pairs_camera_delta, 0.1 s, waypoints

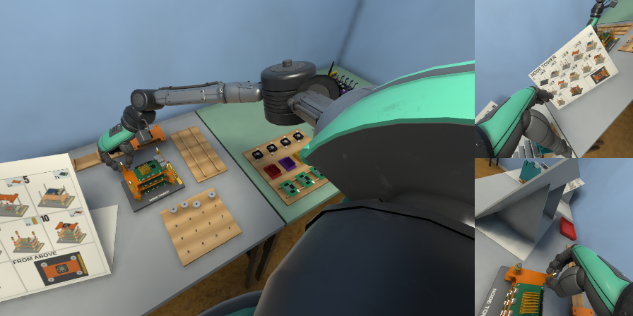R -324 21 638, -10 68 73, -95 14 -27, 4, tips 16 36 124, 24 55 125, 7 55 125, -10 42 59, -21 41 54. L -529 246 133, -3 67 74, 30 71 -64, 96, tips 15 12 123, 21 -106 124, 4 -106 125, -13 -107 122, -28 -104 102. Base. Head -46 46. Camera 593, 3 -67 -74

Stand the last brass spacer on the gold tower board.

R: position x=+0 y=+0 z=+0 grip=-1 thumb thumb_x=+0 thumb_y=+0 thumb_z=+0 index index_x=+0 index_y=+0 index_z=+0 middle middle_x=+0 middle_y=+0 middle_z=+0 ring ring_x=+0 ring_y=+0 ring_z=+0 little little_x=+0 little_y=+0 little_z=+0 | L: position x=+0 y=+0 z=+0 rotation rx=+0.1 ry=-0.2 rz=+0.2 | base forward=+0 left=+0 turn_left=-0.1 | head pan=+0.2 tilt=+0.0
